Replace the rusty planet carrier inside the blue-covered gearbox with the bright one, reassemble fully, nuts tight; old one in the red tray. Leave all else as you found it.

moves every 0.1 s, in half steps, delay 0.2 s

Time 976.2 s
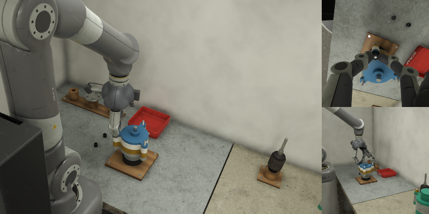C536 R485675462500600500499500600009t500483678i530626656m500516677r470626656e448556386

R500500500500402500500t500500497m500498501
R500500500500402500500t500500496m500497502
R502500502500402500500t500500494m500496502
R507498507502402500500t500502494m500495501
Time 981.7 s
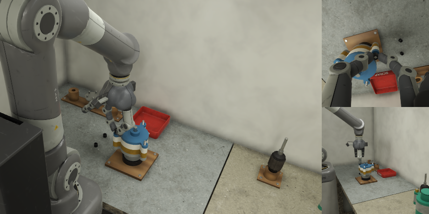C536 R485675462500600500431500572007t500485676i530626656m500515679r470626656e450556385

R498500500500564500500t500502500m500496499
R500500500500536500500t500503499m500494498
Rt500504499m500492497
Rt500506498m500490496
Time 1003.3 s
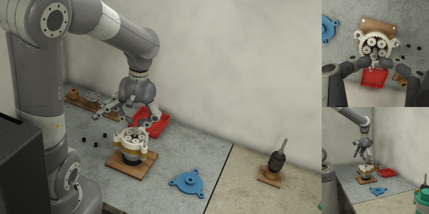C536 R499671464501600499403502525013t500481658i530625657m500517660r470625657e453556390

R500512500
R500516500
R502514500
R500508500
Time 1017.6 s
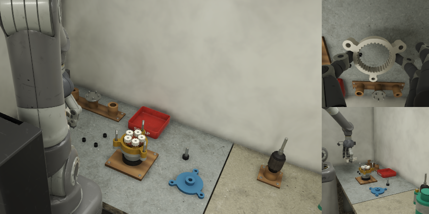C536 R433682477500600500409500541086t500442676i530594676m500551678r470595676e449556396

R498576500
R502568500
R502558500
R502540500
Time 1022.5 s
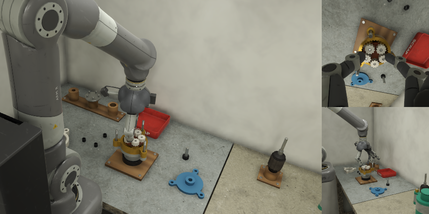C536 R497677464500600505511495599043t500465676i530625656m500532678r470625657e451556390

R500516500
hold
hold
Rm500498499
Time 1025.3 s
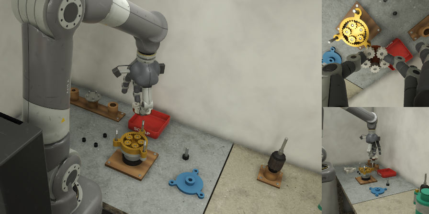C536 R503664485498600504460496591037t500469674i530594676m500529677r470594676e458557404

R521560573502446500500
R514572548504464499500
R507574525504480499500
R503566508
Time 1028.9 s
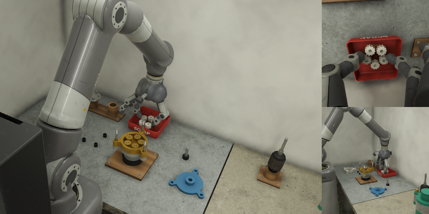C536 R510697509495600503414495551047t500464675i530603672m500535678r470604671e474569437

Ri500508493r500507495
Ri500505496r500506496
Rt500499500r500504497
Rt500492503i500504496m500508503
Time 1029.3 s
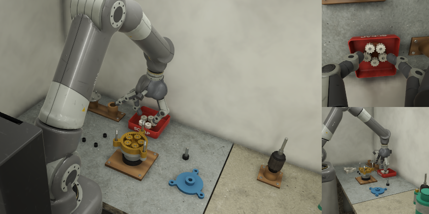C536 R510694509495600503414495551050t500462676i530623658m500536678r470620661e474569436

Rt500474506i500502498m500526505
Rt500457503m500542502r500503497
Rt500453498i500503497m500546498
Rt500466495i500503497m500532495
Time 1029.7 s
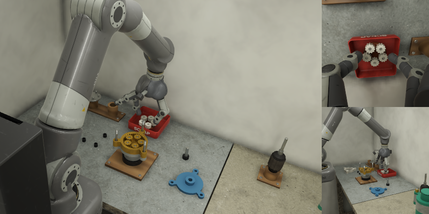C536 R510694509495600503414495551066t500455679i530623658m500544681r470621660e474569436

Rt500480495
hold
Rt500496498
R500500500500498500500t500503499i500502498m500496500r500503497
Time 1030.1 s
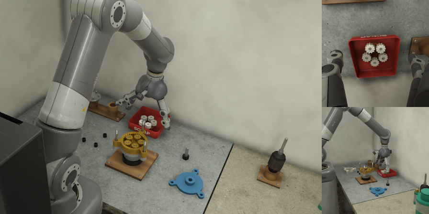C536 R510694509495600503414495551152t500411678i530622659m500589679r470622660e474569436

Rt500512499m500488500
Rm500488500
Rt500510499i500503497m500489499
R502500500500498500500t500508499m500489499
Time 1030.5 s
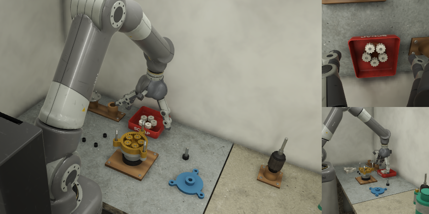C536 R510694509495600503414495550143t500415677i530621660m500582679r470621660e474569436

R504500501t500507500m500489500
R506500501500496500500t500507500m500488500
R506500501500496498500t500507500m500487500
R506500503498496498500t500507500m500488500
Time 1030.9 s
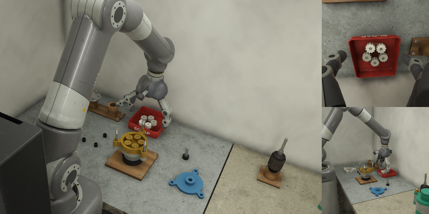C536 R510694509495600503413495549122t500424676i530621661m500570678r470621660e474569437

R506500503498494500500t500508500m500488500
R506500501500494500500t500508500m500488500
R508500499500494498500t500509500m500488496
R508500501500494498500t500509500m500488491
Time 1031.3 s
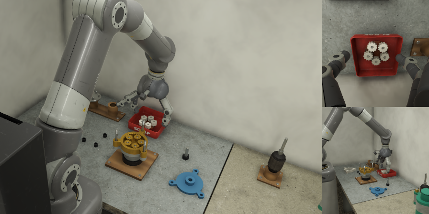C536 R512694510496600502411496546101t500431676i530621661m500556678r470621660e475570437

R510502503500494500500t500510500m500487484
R510502501500492500500t500510500m500488486
R510500501498492498500t500510500m500489491
R508498501498494498500t500509497m500490496
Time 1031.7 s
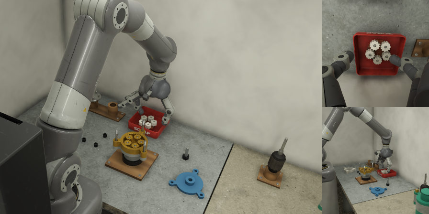C536 R513695510497600502409496542075t500441676i530621661m500539669r470621660e475570438

R506500503500496500500t500511490m500490499
R506500501500496500500t500512486m500494500
R504500501500496500500t500512484m500495500
R504500502500496498500t500511489m500496500
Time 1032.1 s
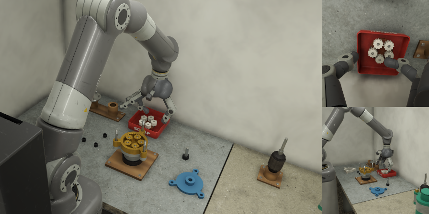C536 R515695510497600501407497537050t500453674i530621661m500527660r470621660e476571438

Rt500509494
R502500500500498500500t500507499
Rt500506500
R502500500t500506501
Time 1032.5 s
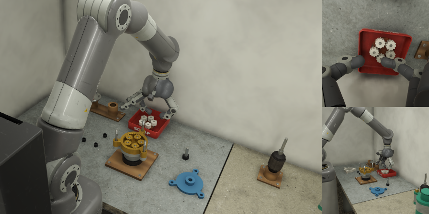C536 R516695510498600501406498535031t500467657i530621661m500521660r470621660e477571439

Rt500506500
Rt500505500
Rt500501499m500498499
Rt500504498i500502499m500491496r500501499
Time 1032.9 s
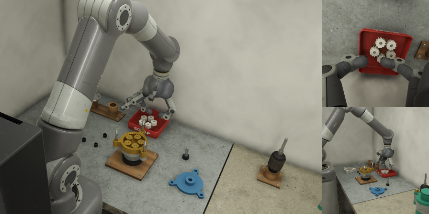C536 R516695510498600501406498534023t500474658i530621661m500520660r470621660e477571439

R500502500t500501499i500504496m500497499r500504497
R500516500t500505498i500501499m500493497r500501499
R500532500t500501501i500503497m500505502r500505496
R500538500
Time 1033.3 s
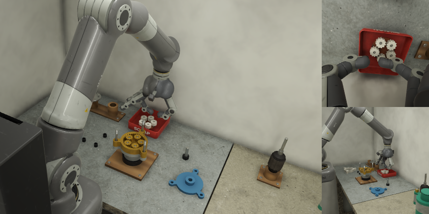C536 R517695511498600501406498534015t500477657i530621660m500515658r470620661e477571439

R500534498
R500520498
hold
Rr500502498
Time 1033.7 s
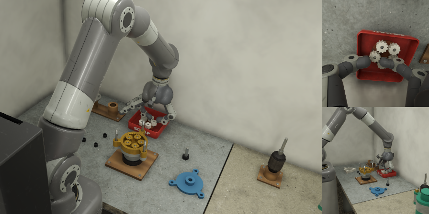C536 R517702510498600500406498534017t500478657i530624657m500519659r470623658e479573442

hold
Rt500505500m500496500
Rr500502498
Rm500496500
Rt500500499m500498499
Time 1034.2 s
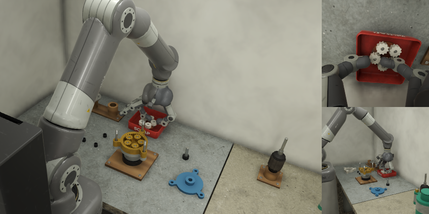C536 R517703510498600501406498534017t500479658i530624657m500519660r470623659e479574442

Rt500501498i500497503m500496497r500500499
Rt500503497i500493506m500493496r500496503
Ri500493506r500493506
Rt500505498i500492506m500493497r500493505
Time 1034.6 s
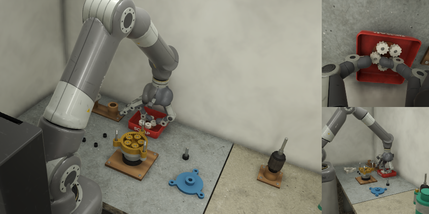C536 R517703510498600501406498534014t500480658i530624657m500518660r470622660e479574442

Ri500492506r500495504
Ri500492506r500495503
Ri500492505m500492497r500494504
R500498500i500492505
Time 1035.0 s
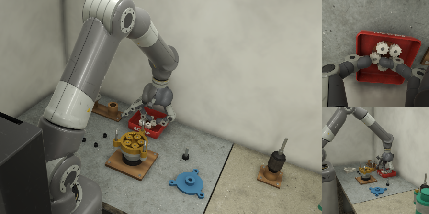C536 R517703510498600501406498534014t500480658i530615665m500518660r470612668e479574442

R498484500i500492505r500495503
R498468502i500492505
R489448505i500492504
R478438511500504500500r500497501
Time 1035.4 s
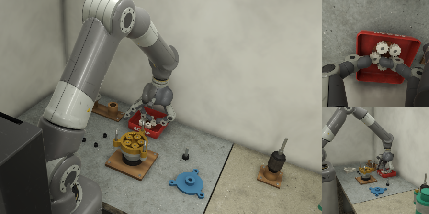C536 R517702510498600501406498534014t500480658i530606671m500517660r470606671e479573441

R452444526500510500500
R426458541500516500500i500496502r500497502
R403478552498518500500r500495502
R390492557498520500500
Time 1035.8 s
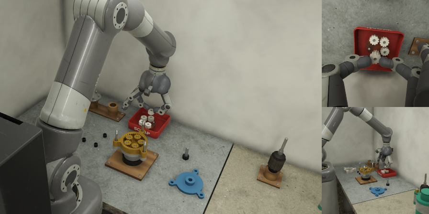C536 R511690513498600501407498538014t500480658i530598675m500517660r470602673e474569437

R388500560500522500500r500498501
R390500561500522500500r500497501
R390500559500522502500e455516535
R390500559502522502500
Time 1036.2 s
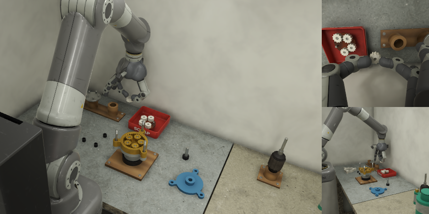C536 R488687526499600501414498552014t500480658i530595677m500517660r470597675e465570442

R398500554502520500500
R416500544500516500500
R444506529500510500500
R470510514502506500500
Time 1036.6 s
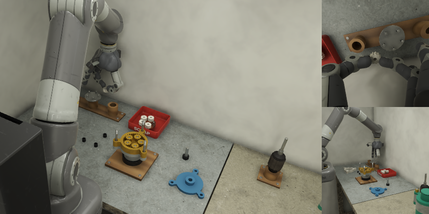C536 R464687538499600501424498565014t500480658i530594677m500517660r470594676e456574449

R489506505
hold
R502500500
hold
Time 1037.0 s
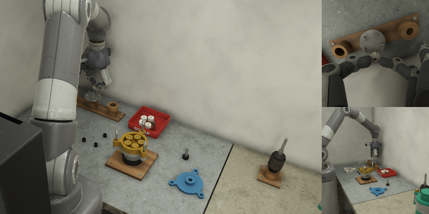C536 R455688542499600501428498569014t500480658i530594677m500517660r470594676e452576453

hold
hold
R500506500
R498516500
R498522500
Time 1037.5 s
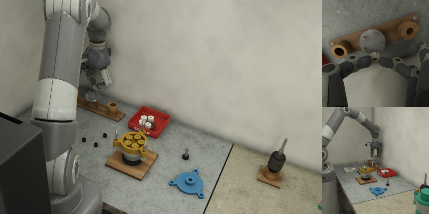C536 R456688543499600502428498569014t500480658i530594677m500517660r470594676e452576453

R500522500
R500520498
R500518500
R500510500
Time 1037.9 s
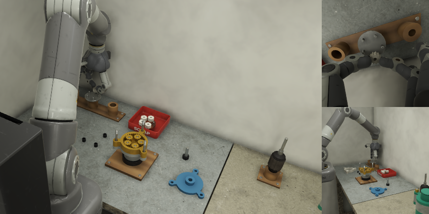C536 R455692543499600502428498569014t500480658i530594677m500517660r470594676e452577454

hold
hold
Rt500502499m500496498
Rt500500499m500499500
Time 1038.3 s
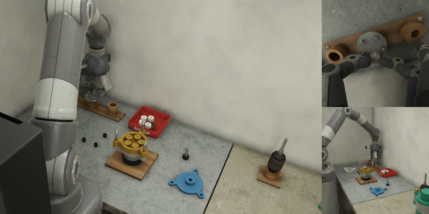C536 R455695543499600502428498569014t500480658i530594677m500517660r470594676e453578455

Rt500498500m500502500
Rt500497500m500503500
hold
Rt500499500i500513493r500513494
Rt500499500
Ri500511494
hold
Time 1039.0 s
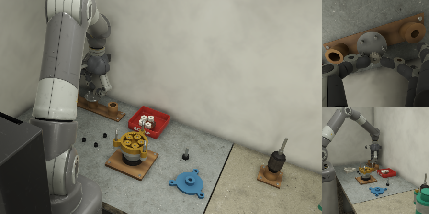C536 R455695543499600502428498569019t500478658i530600674m500520660r470600674e453578455

Rr500501499
hold
R502492498
R504476499
R519464490i500507495r500507495
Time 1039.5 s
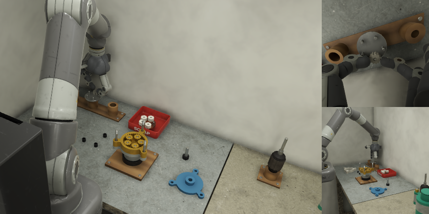C536 R455695542499600502428498569019t500478658i530607670m500520660r470607670e453578455

R545462477500502500500i500512492r500512491
R573472463500504502500i500513490r500514490
R597488450498506502500i500511492r500511492
R610498441498508500500i500507494r500507495
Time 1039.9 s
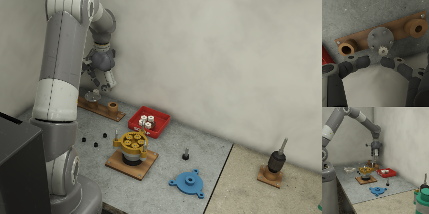C536 R462687539499600502428498570019t500477658i530615665m500520660r470615665e454575451

R614502440500508500500
R612504442500506500500i500501499r500501499
R612506444498506500500i500504496r500502498
R597524450498506498500i500505496
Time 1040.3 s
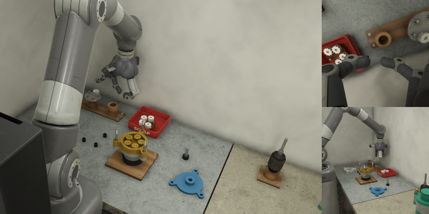C536 R487687526498600502432497574019t500477658i530621660m500520660r470623659e462570443

R571550463500504498500e521512509
R541560479500502500500r500503497
R519550492i500501499
R506530497
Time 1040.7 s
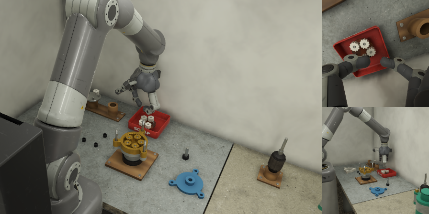C536 R505695517498600502435497576019t500477658i530625657m500520660r470622659e469571441

hold
hold
hold
hold
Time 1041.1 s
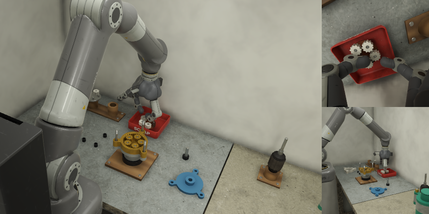C536 R507700516498600502435498576019t500477658i530625657m500520660r470622659e471573444

R498506500
R498512500
R498514500
R500512500
R500508500
